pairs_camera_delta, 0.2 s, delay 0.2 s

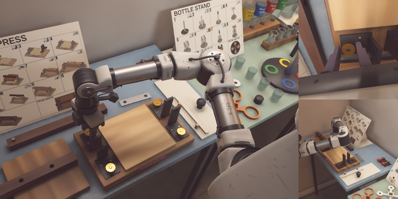R -197 103 960, -12 66 74, 66 61 -44, 35. Base. Camera 1666, 12 -66 -74

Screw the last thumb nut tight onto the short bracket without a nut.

position x=+0 y=+1 z=+1 rotation rx=+2.0 ry=-11.4 rz=-12.9 grip=+7
